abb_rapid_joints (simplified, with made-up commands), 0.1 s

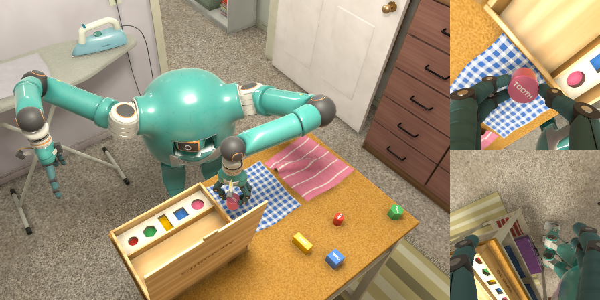R joints 113 146 -63 127 -58 98 10, 261 -460 175, 10 1 -99, -99 -7 -10, 126, tips 0 -75 146, 12 74 147, -12 74 147. L joints 141 60 -88 113 -64 85 -33, 428 77 122, 0 1 -100, -39 -92 -1, 36, tips 0 26 145, 12 -27 146, -12 -27 146. Torso joints 360. Base. Camera 1115 -101 1136, -65 15 -74, 22 98 0
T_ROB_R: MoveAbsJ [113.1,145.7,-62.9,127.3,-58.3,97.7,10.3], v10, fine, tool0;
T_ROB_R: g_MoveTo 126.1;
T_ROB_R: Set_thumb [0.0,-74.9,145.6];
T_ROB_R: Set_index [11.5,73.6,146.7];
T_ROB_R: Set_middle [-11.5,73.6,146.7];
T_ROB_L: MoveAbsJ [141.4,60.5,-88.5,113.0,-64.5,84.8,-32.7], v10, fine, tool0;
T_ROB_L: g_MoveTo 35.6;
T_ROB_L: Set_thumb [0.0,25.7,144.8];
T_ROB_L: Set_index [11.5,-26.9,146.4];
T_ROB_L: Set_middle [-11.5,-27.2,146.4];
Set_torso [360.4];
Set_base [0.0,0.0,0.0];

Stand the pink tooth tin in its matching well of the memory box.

T_ROB_L: MoveAbsJ [141.7,54.7,-85.9,114.9,-64.2,83.2,-32.2], v300, fine, tool0;
T_ROB_L: g_MoveTo 20.6;
T_ROB_L: Set_thumb [0.0,13.7,141.0];
T_ROB_L: Set_index [11.5,-16.9,143.7];
T_ROB_L: Set_middle [-11.5,-17.3,143.7];
Set_base [-0.1,0.1,0.0];
